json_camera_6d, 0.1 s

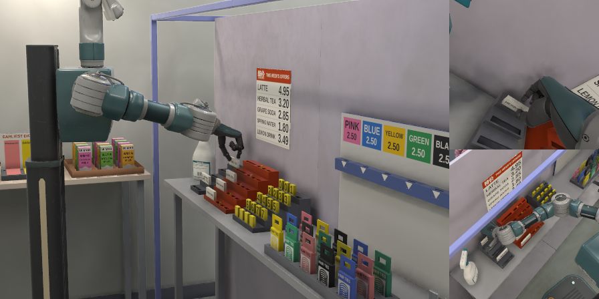R 33 25 2366, 19 96 22, 93 -25 29, 9, tips 15 30 124, 15 64 125, 7 44 74, -10 41 66, -21 39 59. Base. Camera 519, 0 -99 -16
{"arm": {"position": [0.033, 0.025, 2.366], "rotation": [-0.327, -0.147, 0.934, 0.926, -0.245, 0.286], "gripper": 0.009, "thumb": [0.015, 0.030, 0.124], "index": [0.015, 0.064, 0.125], "middle": [0.007, 0.044, 0.074], "ring": [-0.010, 0.041, 0.066], "little": [-0.021, 0.039, 0.059]}, "base": [0.000, 0.000, 0.000]}

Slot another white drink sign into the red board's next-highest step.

{"arm": {"position": [0.034, 0.037, 2.368], "rotation": [-0.327, -0.148, 0.933, 0.926, -0.247, 0.285], "gripper": 0.004, "thumb": [0.015, 0.034, 0.124], "index": [0.015, 0.061, 0.125], "middle": [0.007, 0.044, 0.074], "ring": [-0.010, 0.041, 0.066], "little": [-0.021, 0.039, 0.059]}, "base": [0.000, 0.000, 0.000]}
